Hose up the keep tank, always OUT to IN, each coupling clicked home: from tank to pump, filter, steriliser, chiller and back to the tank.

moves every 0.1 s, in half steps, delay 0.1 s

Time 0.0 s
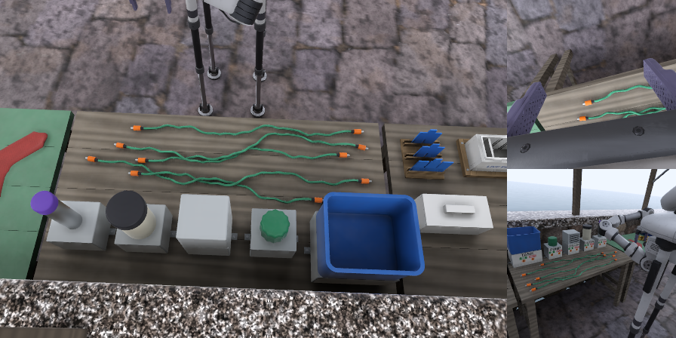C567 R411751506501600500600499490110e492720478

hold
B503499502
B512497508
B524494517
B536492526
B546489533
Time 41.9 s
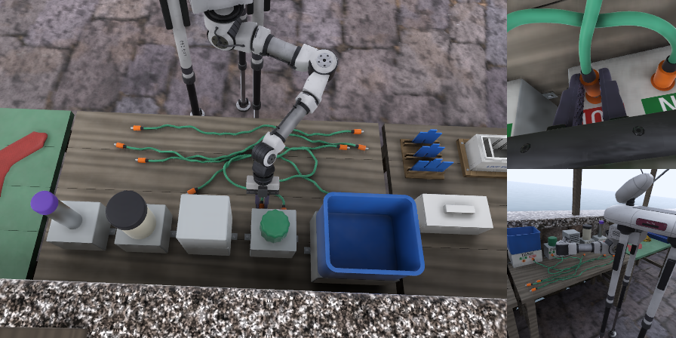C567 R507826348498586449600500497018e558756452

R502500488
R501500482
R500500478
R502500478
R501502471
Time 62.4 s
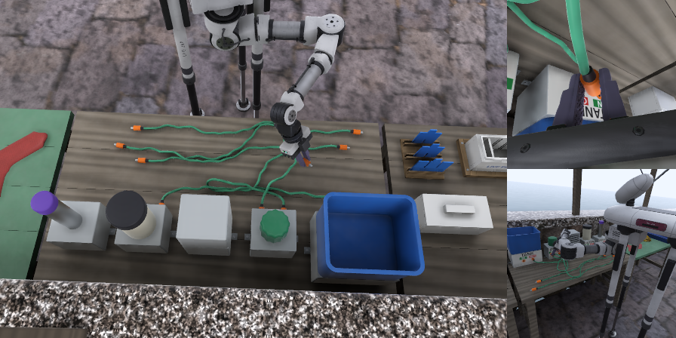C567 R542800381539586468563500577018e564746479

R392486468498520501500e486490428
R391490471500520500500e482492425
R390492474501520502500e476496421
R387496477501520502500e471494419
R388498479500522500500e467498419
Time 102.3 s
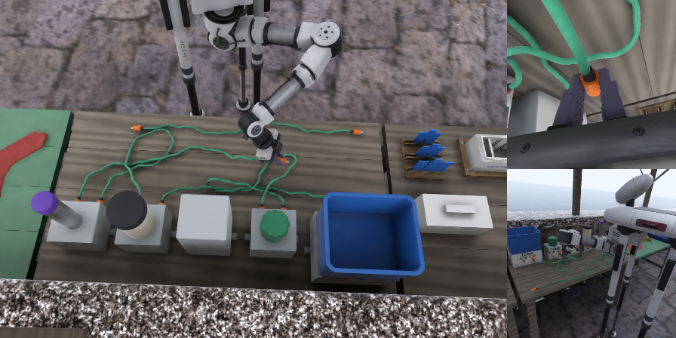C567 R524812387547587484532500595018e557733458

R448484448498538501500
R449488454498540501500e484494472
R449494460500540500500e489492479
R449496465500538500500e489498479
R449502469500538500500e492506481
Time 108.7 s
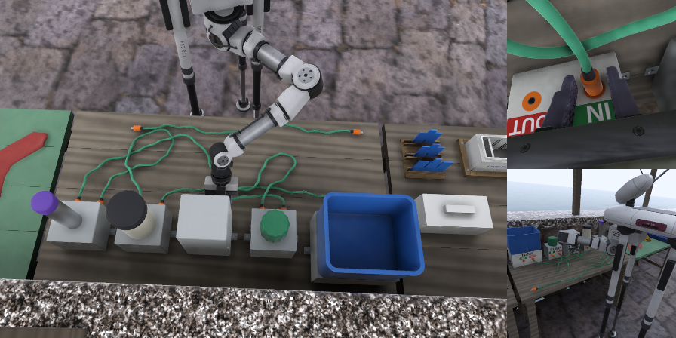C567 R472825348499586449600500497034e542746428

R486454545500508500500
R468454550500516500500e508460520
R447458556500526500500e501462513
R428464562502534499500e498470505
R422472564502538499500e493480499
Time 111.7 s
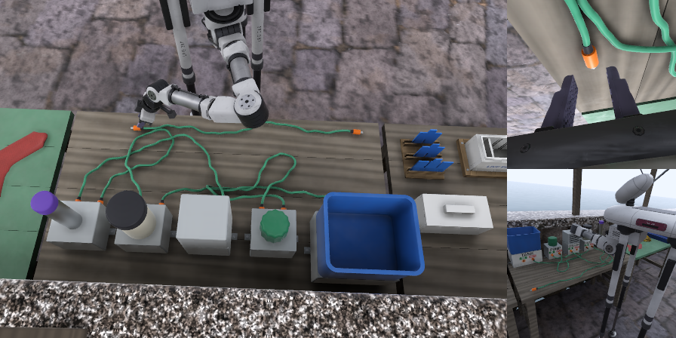C567 R389822435450586500501500400034e498744400

R486542497
R485542500500502500500
R485536500
R487530499
R487526499e483518494
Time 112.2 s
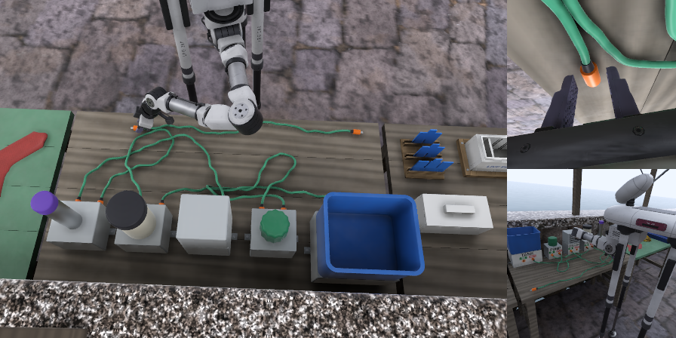C567 R385832435450586501499500400034e494753399

R489522500e481512497
R494514500
hold
hold
R500502500499500498466
hold
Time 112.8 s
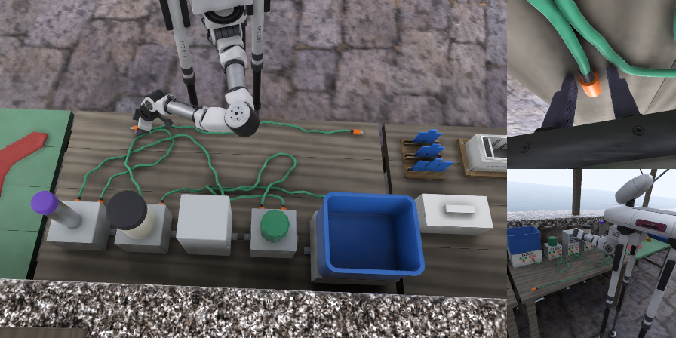C567 R384836435450586501499500400034e491755398

hold
hold
hold
hold
hold
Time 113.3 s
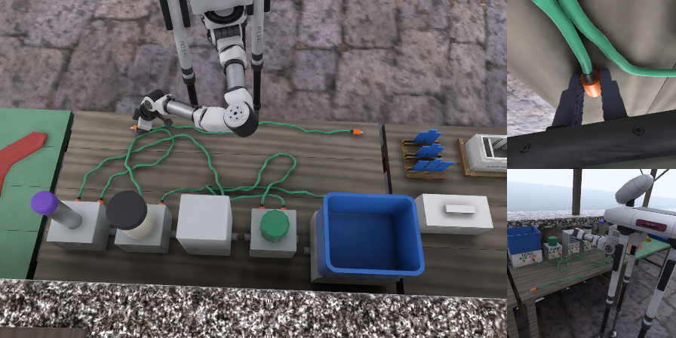C567 R384836435450587501499500400019e490755398

hold
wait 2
R499480498
R500456496
R503440490500496500500
R508438477501494502500e525450509
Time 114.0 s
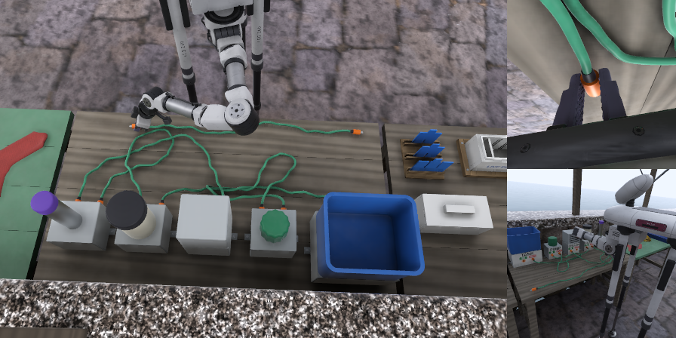C567 R384830434450587500499500400018e491752398

R519442451501488502500e541448516
R529448423500480500500e556452520
R538454407500476500500e564460526
R541458404500474500500e561464527
R545460404500470500500e557468529
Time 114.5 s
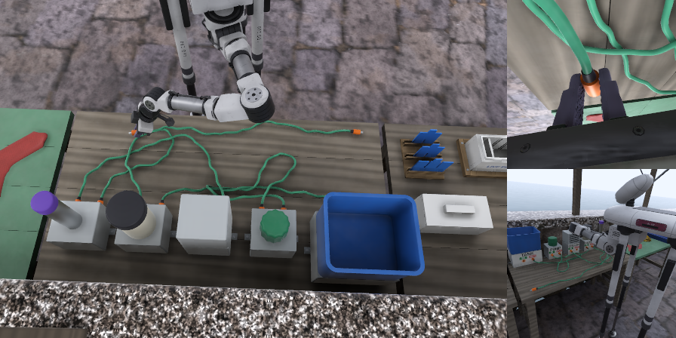C567 R390816417451587493515500401018e503740402

R550462404500468500500e553470530
R554466405500466500500e549478530
R557468406500464500500e542480528
R560474413500462500500e539482527
R562478423500462500500e532484526
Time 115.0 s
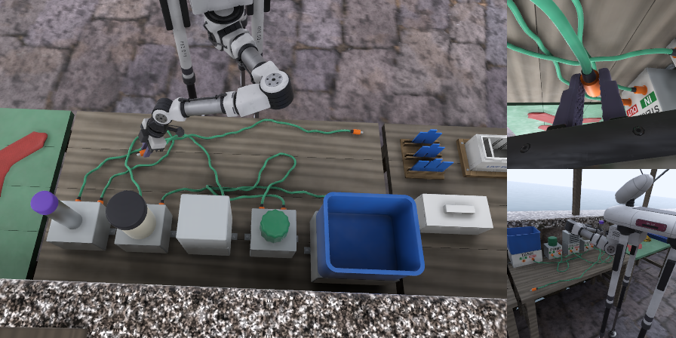C567 R404807392455587478544501410018e517733410

R562486434498462501500e531488524
R562492440497462499500e528492521
R563498448499462498500e523492519
R562502455500462500500e523494519
R563508464500462500500e520496518
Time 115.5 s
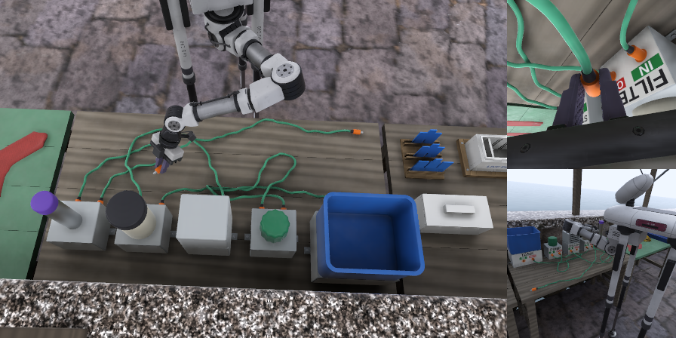C567 R420804375466587464573500431018e525730416

R563516470500462500500e519500516
R564522476500462500500
R564528482500462500500
R566536486500462500500
R565540489499462498500e516518507
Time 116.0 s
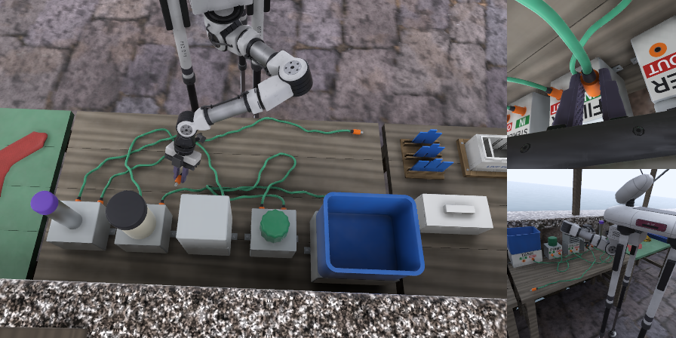C567 R437810368480587454592501460018e531731420

R563548491499462498500e515522505
R564554493500462500500e512530504
R556556488500468500500e512532502
R542550481500474500500
R524538473500484500500
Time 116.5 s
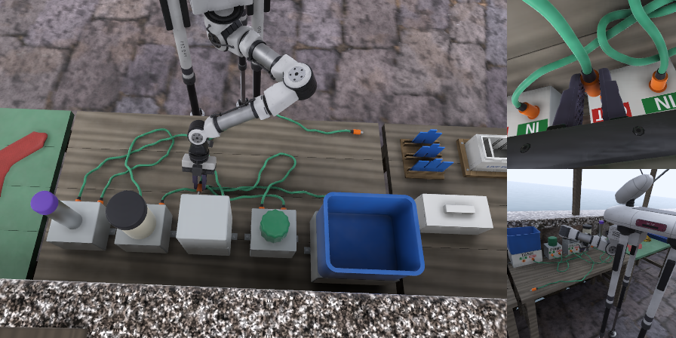C567 R452823365496586450600500492018e535738422

R509524468
R504512477
hold
hold
hold
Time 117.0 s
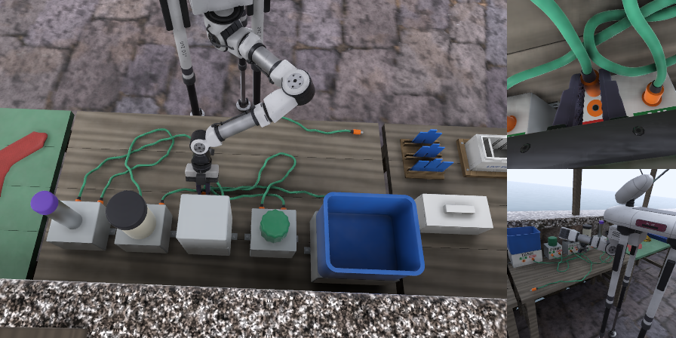C567 R455827360498587450600500496018e534743420

hold
R491496484
R485492469
R488494464e481494484
R495498467
R498498475
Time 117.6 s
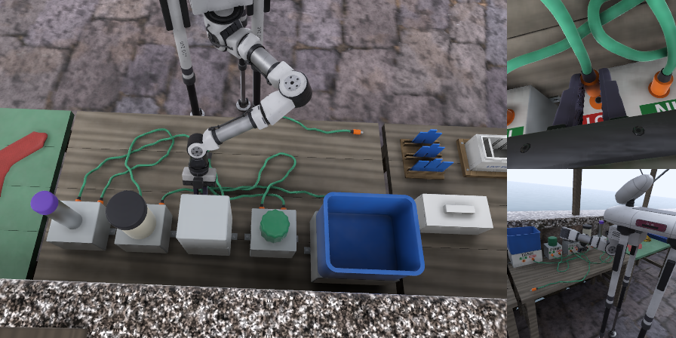C567 R452826355498587450600500496018e532743418

R498498484
R500500489
R501500491
R501500491
R499500492
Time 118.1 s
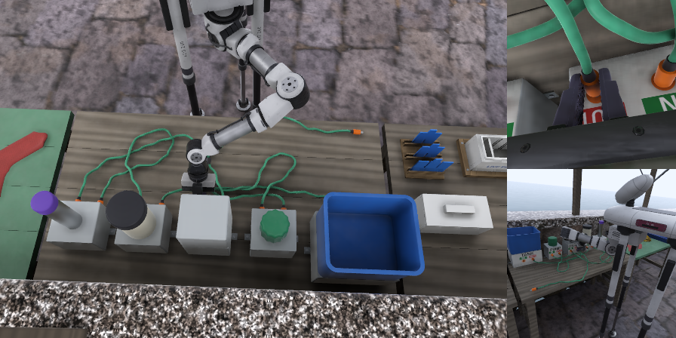C567 R452826350498587450600500496018e530743417

R499500487
R499500481497500499500
R499500477
R498500475
R498500468
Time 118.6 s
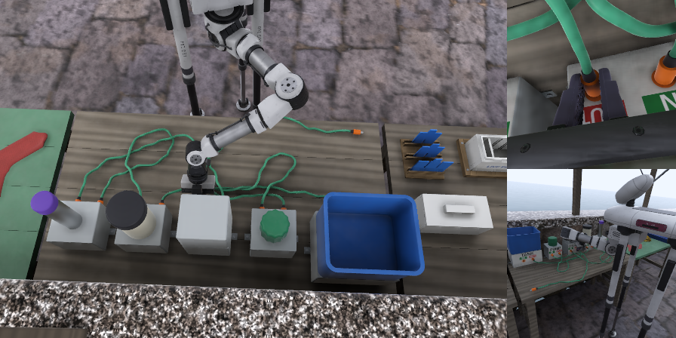C567 R452826349499587451600500497018e529743416

R498500464
hold
R499500472
hold
hold
R499500481
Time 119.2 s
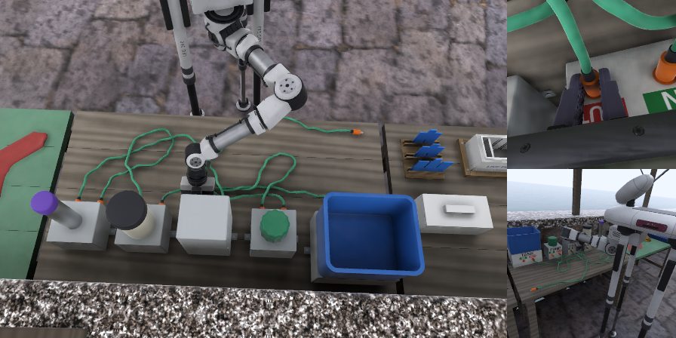C567 R452826348499588452600499497018e528744415

R499500487e500498500
R498500496e503494503
R499500503
R499500503
R499500503498500501500
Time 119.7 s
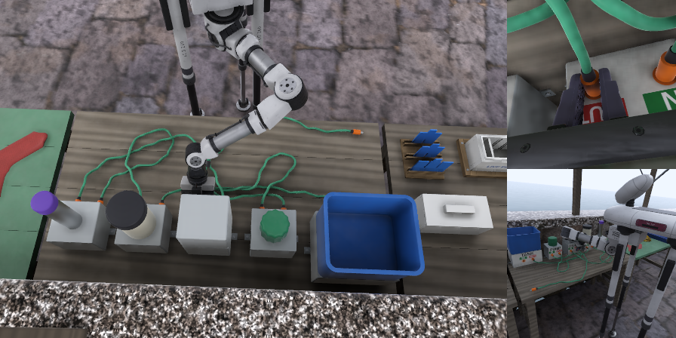C567 R452826348499587450600500497018e529743415

hold
hold
R500500504500500500516
hold
hold
hold
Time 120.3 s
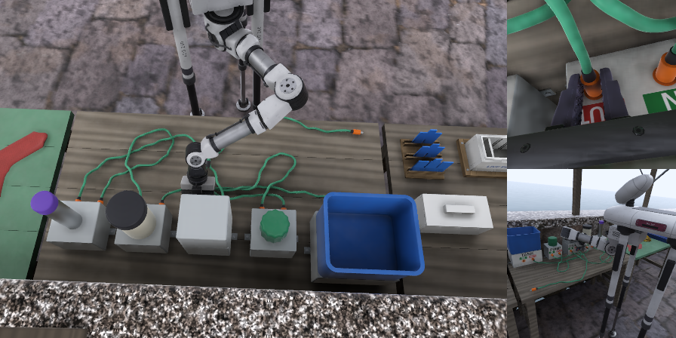C567 R452826348499586450600500497028e529743416

R500498500
hold
R500490506
R501474519
R509460533500498500500
R521454541500494500500
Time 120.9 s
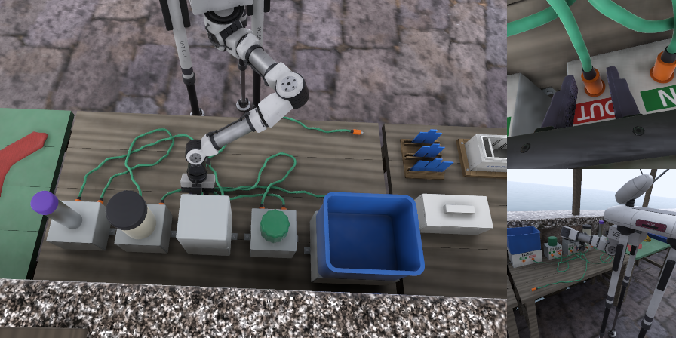C567 R452824350499586450600500497034e530741417

R544456545500488500500e534462540
R572464549500480500500e547460557
R592472551500474500500e554464569
R599476552500472500500e554470575
R600480554500472500500e550472579
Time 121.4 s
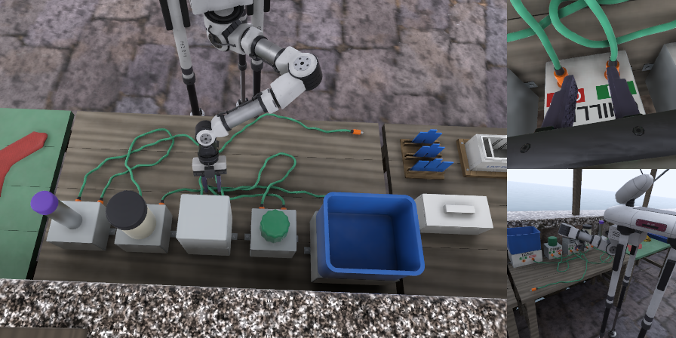C567 R467813362505586450599500510034e540732429

R600482554500470500500e549482584
R600484554502470499500e555514588
R600488554502472499500
R600490554500472500500
R600490554500470500500e530488596
